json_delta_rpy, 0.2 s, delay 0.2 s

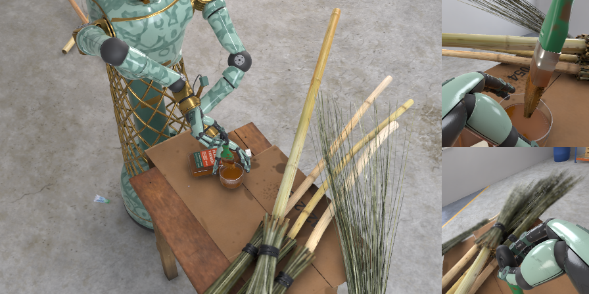R 481 10 251, 53 64 -55, 66 -72 -21, 9, tips 13 26 105, 18 48 105, 4 49 104. L 454 44 55, 62 -31 -72, -45 -90 0, 81, tips 12 11 103, 18 -90 104, 3 -90 105. Camera 1531 -519 1589, -58 29 -76, 50 87 -5

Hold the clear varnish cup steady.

{"right": {"grip": 0.00}, "left": {"position": {"x": 0.3, "y": -1.2, "z": -0.4}}}
